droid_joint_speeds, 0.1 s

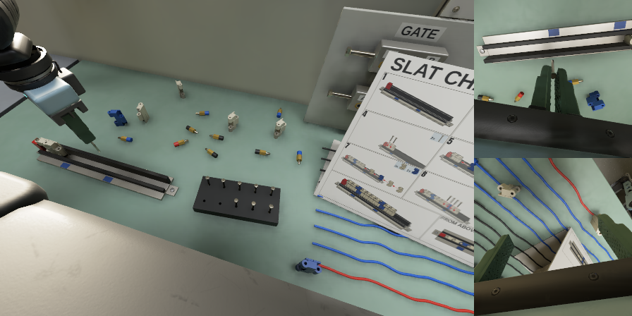R joints -7 79 59 107 88 -115 -51, 337 -574 156, 1 1 -100, -86 51 0, 110. L joints 110 84 -67 129 100 -102 26, 358 384 138, -1 -1 -100, 34 94 -1, 7. Torso joints 393. Base. Head 17 54. Camera 189 22 436, 56 17 -81, 30 -95 0

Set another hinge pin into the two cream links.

[0.00, 0.00, 0.00, 0.01, 0.00, 0.00, 0.00, 0.00, -0.15, 0.45, 0.03, -0.41, -0.10, 0.08, -0.86, 1.00, 0.000, 0.000, 0.000, 0.00, 0.00, 0.00]
